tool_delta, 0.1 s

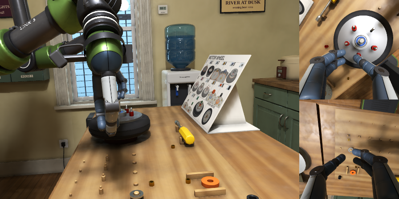R -74 116 415, 0 100 0, -28 0 96, 16, tips 0 -17 146, 12 16 147, -12 16 146. L -120 138 830, 29 96 -4, -71 19 -68, 16, tips 0 17 145, 12 -16 146, -12 -16 146. Base. Camera 284, -1 18 98, 100 4 0

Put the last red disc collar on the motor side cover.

R500500500500500500499t500500500i500501500m500500500 L499488505509511522500t500500500i500500500m500499500 B500500500
